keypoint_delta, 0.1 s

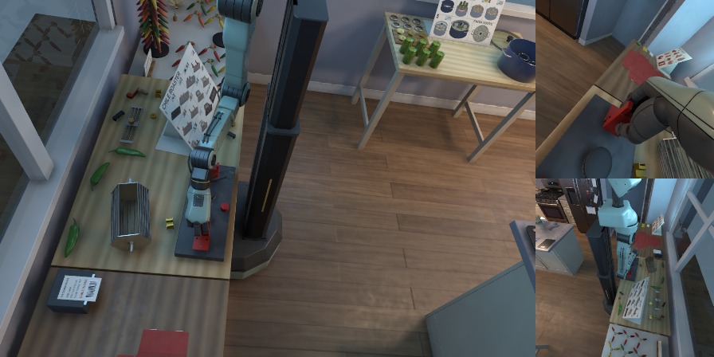R -48 1243 638, 2 100 -6, -7 -6 -100, 12, tips 20 39 148, 30 70 151, 8 71 150, -14 52 67. Base. Camera 1352, 12 81 57, 99 -15 0

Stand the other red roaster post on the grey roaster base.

R500507502498499487499500510t505529489i497483493m499485493r500500500
